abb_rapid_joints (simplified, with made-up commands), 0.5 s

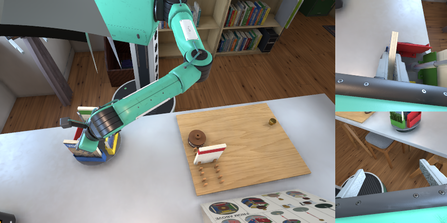R joints -17 52 44 129 -65 85 -38, 383 -367 257, 34 79 -51, 91 -41 -4, 110. L joints 88 27 -89 65 -61 60 -50, 768 71 191, 12 -64 -76, -98 -19 1, 12. Torso joints 559. Base. Camera 981 427 790, -58 -12 -80, -25 97 3
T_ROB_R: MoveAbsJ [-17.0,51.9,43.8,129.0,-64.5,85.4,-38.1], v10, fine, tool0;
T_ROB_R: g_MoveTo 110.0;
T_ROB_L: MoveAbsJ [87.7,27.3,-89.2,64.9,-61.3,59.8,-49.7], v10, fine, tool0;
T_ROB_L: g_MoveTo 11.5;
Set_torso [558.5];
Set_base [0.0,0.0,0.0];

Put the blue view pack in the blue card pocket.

T_ROB_R: MoveAbsJ [-17.0,51.9,43.9,129.1,-64.5,85.5,-38.0], v10, fine, tool0;
T_ROB_L: MoveAbsJ [86.5,22.3,-86.3,55.9,-57.9,68.6,-63.2], v80, fine, tool0;
T_ROB_L: g_MoveTo 0.0;
Set_base [-0.1,0.2,0.0];
